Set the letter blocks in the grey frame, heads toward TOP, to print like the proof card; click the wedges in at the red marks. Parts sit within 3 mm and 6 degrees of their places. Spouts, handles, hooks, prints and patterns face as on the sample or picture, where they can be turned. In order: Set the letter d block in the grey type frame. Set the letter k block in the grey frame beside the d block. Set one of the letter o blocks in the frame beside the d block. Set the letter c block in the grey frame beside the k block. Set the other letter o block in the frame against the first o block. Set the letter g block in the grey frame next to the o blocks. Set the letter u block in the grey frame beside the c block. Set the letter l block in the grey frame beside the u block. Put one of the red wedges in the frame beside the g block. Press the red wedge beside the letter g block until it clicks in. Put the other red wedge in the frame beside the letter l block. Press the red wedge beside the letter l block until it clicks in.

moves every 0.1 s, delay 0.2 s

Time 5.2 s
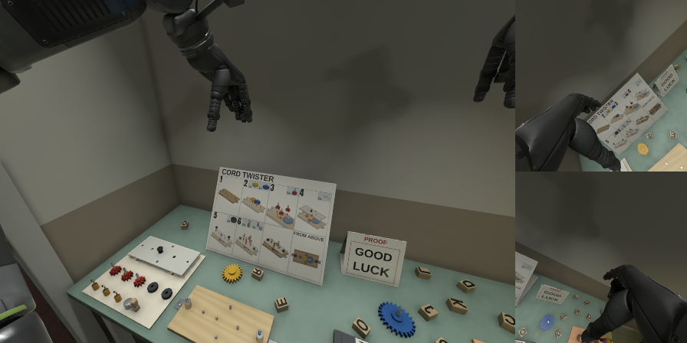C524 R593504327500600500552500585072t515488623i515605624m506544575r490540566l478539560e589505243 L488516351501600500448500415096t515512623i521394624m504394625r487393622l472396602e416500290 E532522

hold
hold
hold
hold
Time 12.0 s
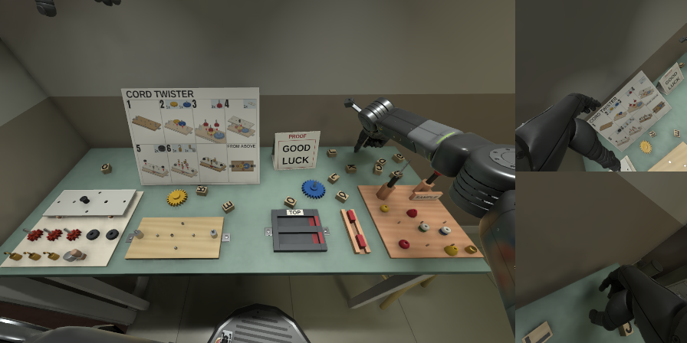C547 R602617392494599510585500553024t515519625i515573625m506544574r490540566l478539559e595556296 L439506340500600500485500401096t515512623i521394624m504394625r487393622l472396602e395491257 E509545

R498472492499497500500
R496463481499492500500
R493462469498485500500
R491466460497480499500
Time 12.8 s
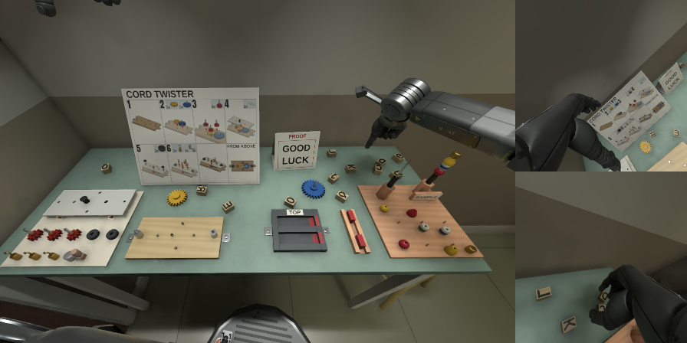C547 R597597373493600504563501578023t515520625i515573625m506544574r490540566l478539559e619543277 L439506340500600500485500401096t515512623i521394624m504394625r487393622l472396602e395491258 E509545

R478487450498476499500
R477489451498476499500
R477492451498476499500
R478495450499474498500
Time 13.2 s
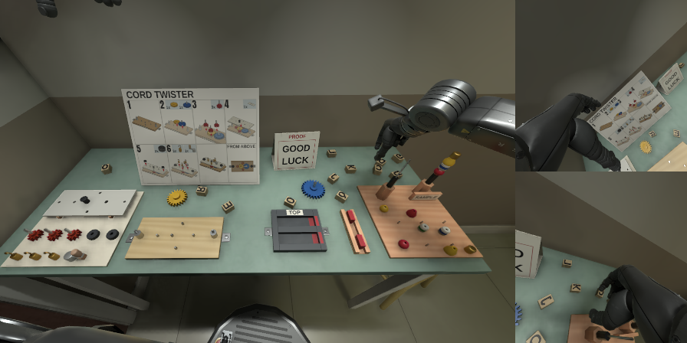C547 R588591352496600499532502595023t515520625i515573625m506544574r490540566l478539559e629541261 L439506340500600500485500401096t515512623i521394624m504394625r487393622l472396602e395491258 E509545

R480498450500473498500
R484503450501473499500
R488509452501474500500
R490512461501478500500
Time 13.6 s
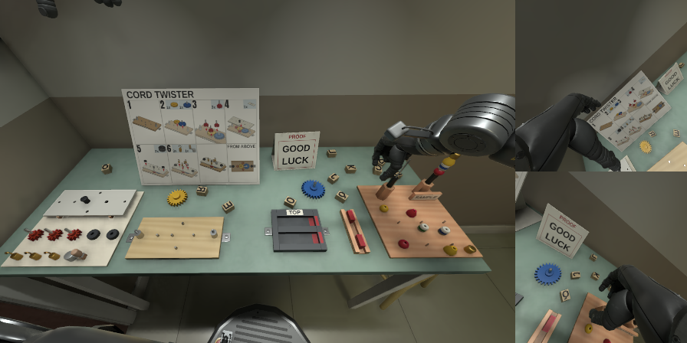C547 R580589331500600499495501600023t515520625i515573625m506544574r490540566l478539559e635544246 L439506340500600500485500401096t515512623i521394624m504394625r487393622l472396602e395491258 E509545

R492511473500485500500
R496506487499493501500
R499503496
R499501500500499500500
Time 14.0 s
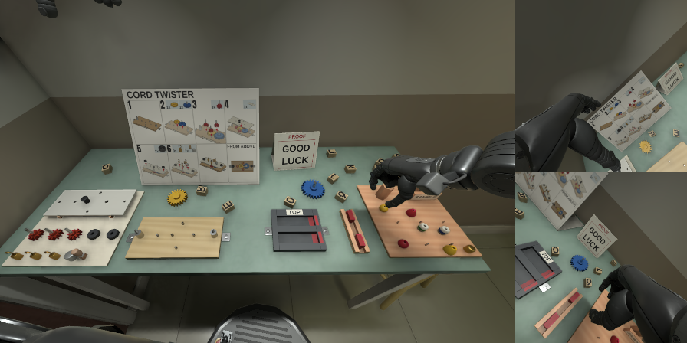C547 R576594316500600500468500595023t515520625i515573625m506544574r490540566l478539559e638547236 L439506340500600500485500401096t515512623i521394624m504394625r487393622l472396602e394491258 E509545

hold
hold
hold
hold
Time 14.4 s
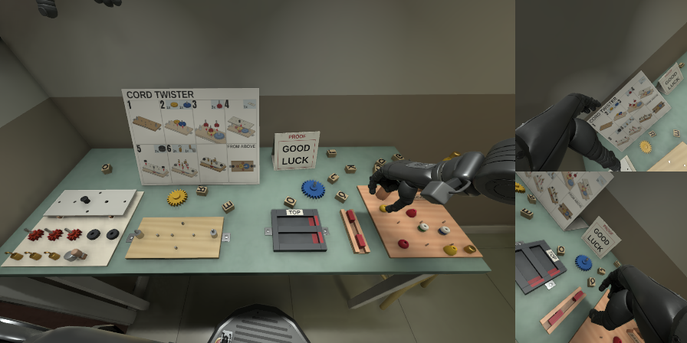C547 R576594316500600500467500594023t515520625i515573625m506544574r490540566l478539559e638548236 L439506340500600500485500401096t515512623i521394624m504394625r487393622l472396602e395491258 E509545

R500500501
R500500502
hold
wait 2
B500502504
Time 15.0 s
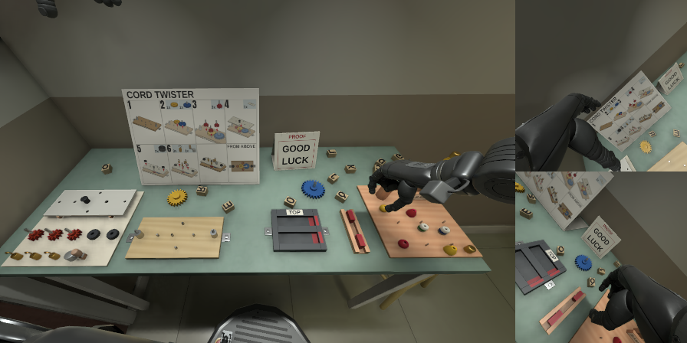C547 R576594316500600500467500594023t515520625i515573625m506544574r490540566l478539559e638548236 L439506340500600500485500401096t515512623i521394624m504394625r487393622l472396602e395491258 E509545

B500506514
B501512530
B501517544
R496499501 B501522555
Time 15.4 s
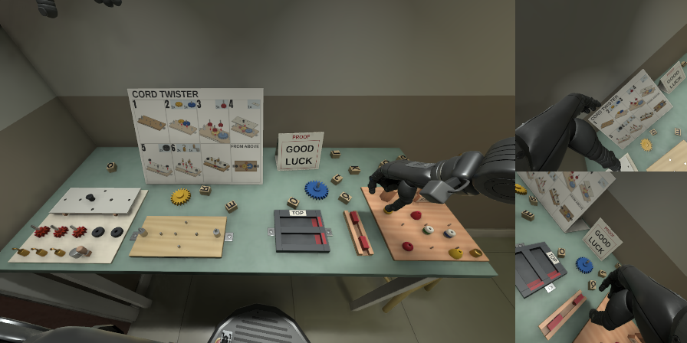C547 R576595316499600500467500594023t515520625i515573625m506544574r490540566l478539559e637548236 L439506340500600500485500401096t515512623i521394624m504394625r487393622l472396602e393491258 E509545

B500526564
B500527569
B500527571
B500525566
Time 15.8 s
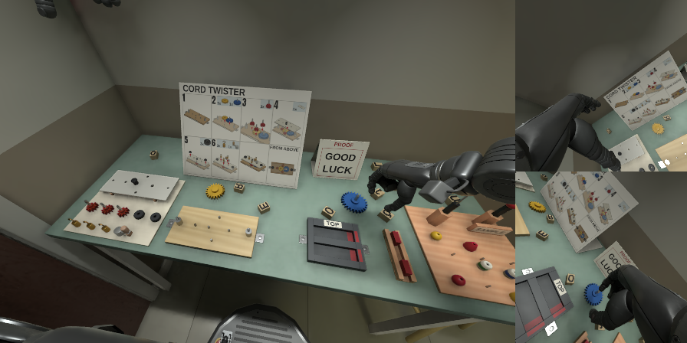C547 R576595316500600500467500594023t515520625i515573625m506544574r490540566l478539559e638548236 L439506340500600500485500401096t515512623i521394624m504394625r487393622l472396602e394492258 E509545

B500524559
B501520550
B501514537
B500508523
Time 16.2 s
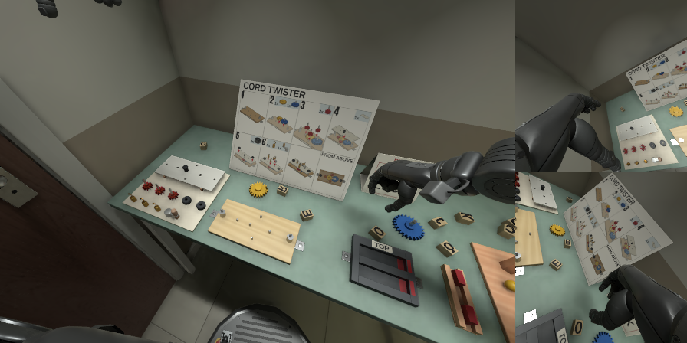C547 R576594316500600500467500594023t515520625i515573625m506544574r490540566l478539559e639548236 L439506340501600500485500401096t515512623i521394624m504394625r487393622l472396602e395491258 E509545

hold
hold
hold
hold
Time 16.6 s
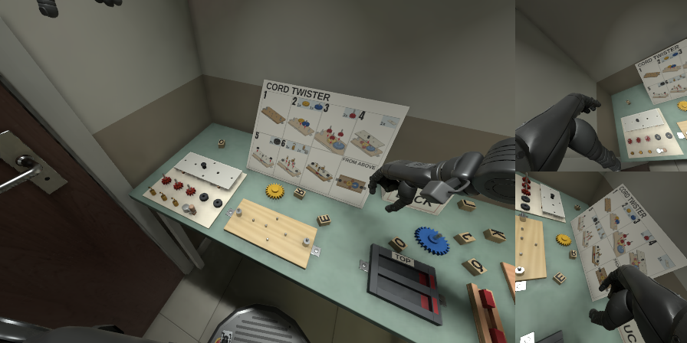C547 R576594316500600500467500594023t515520625i515573625m506544574r490540566l478539559e638548236 L440506340500600500485500401096t515512623i521394624m504394625r487393622l472396602e395491258 E509545

hold
hold
hold
hold
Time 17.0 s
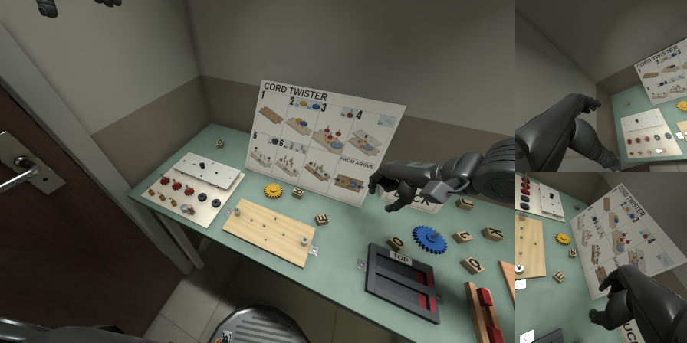C547 R576594316500600500467500594023t515520625i515573625m506544574r490540566l478539559e638548236 L439506340500600500485500401096t515512623i521394624m504394625r487393622l472396602e395491258 E509545

hold
E495500
E476500
E445500
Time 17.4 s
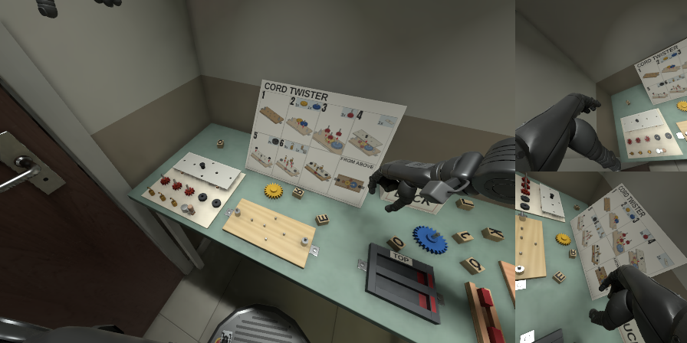C547 R575594316500600500466500594023t515520625i515573625m506544574r490540566l478539559e638548236 L439506340500600500485500401096t515512623i521394624m504394625r487393622l472396602e394491258 E509545

E414500
E396500
E396500
E417500
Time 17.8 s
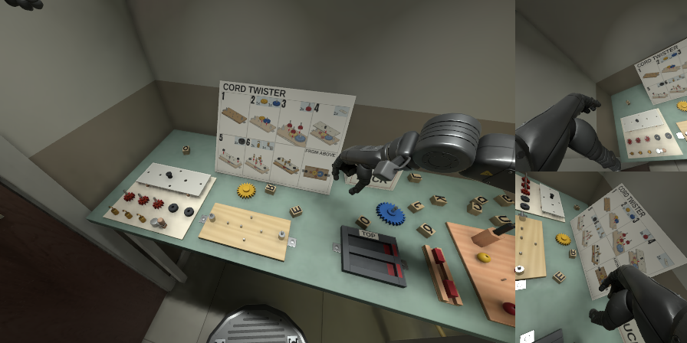C547 R546594335500600500440500580023t515520625i515573625m506544574r490540566l478539559e629548277 L409506316500600500516500401096t515512623i521394624m504394625r487393622l472396602e391491224 E491545

hold
hold
hold
hold
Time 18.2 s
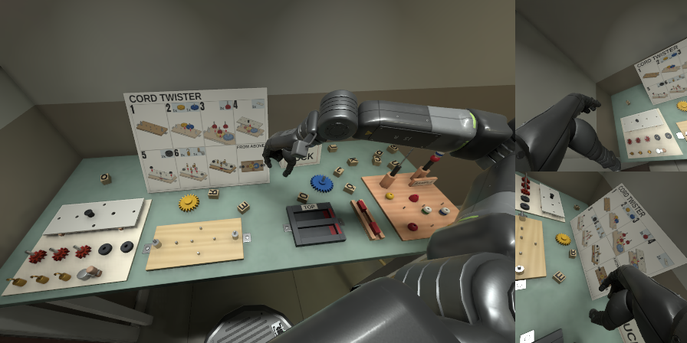C546 R515595343500600500420500560023t515520625i515573625m506544574r490540566l478539559e611548311 L388506286500600500543500410096t515512623i521394624m504394625r487393622l472396602e396491193 E475545

hold
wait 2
R508496507500509501500
R518493515499519501500
R526494521499527501500
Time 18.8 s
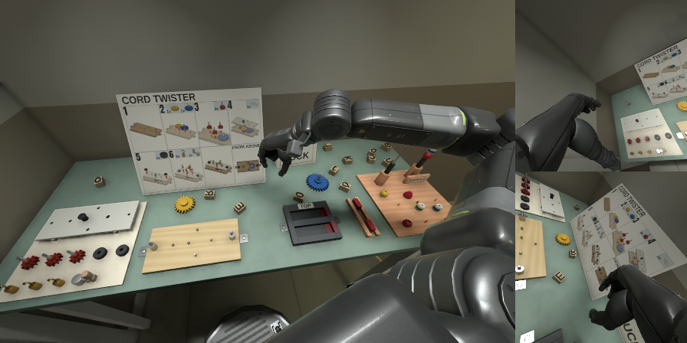C546 R514594343500600500420500560023t515520625i515573625m506544574r490540566l478539559e611548311 L388506286500600500543500410096t515512623i521394624m504394625r487393622l472396602e397491193 E474545

R531497524500532501500
R533500525501535501500
R533502524501536501500
R533505524501536501500
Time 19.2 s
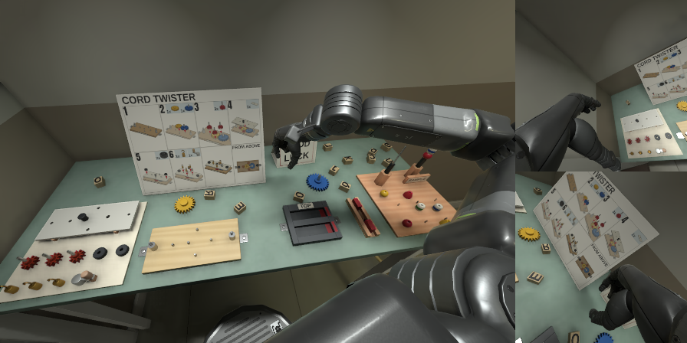C546 R526593352497600500452499588023t515520625i515573625m506544574r490540566l478539559e614549307 L388506286500600500543500410096t515512623i521394624m504394625r487393622l472396602e397491193 E474545

R532507523501535501500
R533508523501536500500
R534508523501536500500
R534508521501535500500e494498508
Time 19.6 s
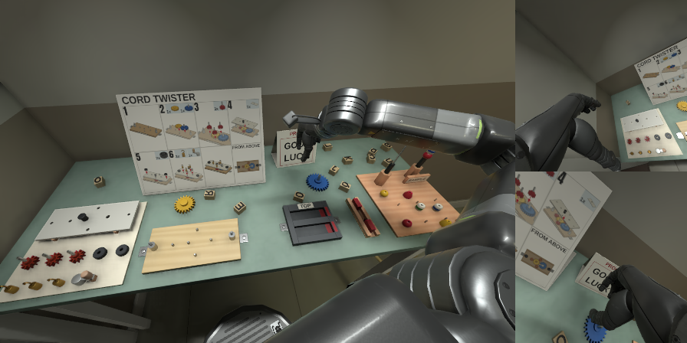C546 R540595363496600503504497600023t515520625i515573625m506544574r490540566l478539559e615550307 L388506286500600500543500410096t515512623i521394624m504394625r487393622l472396602e397492193 E474545

R536508521501536500500e493497509
R536507521501535500500
R538507520501535499500
R539505520501535499500
